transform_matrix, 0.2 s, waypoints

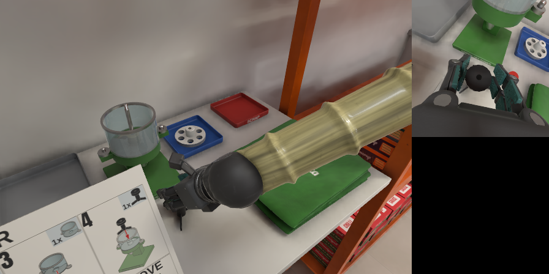R 704 7 81, 66 24 -71, 34 -94 0, 52. Base. Camera 314 109 558, 71 -32 -63, -43 -90 -2
matrix: 0.666 0.342 0.663 0.704 0.242 -0.940 0.242 0.007 0.706 0.000 -0.708 0.081; gripper: 0.052
base: 0.000 0.000 0.000

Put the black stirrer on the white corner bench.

matrix: 0.666 0.342 0.663 0.704 0.242 -0.940 0.242 0.007 0.706 -0.001 -0.708 0.079; gripper: 0.072
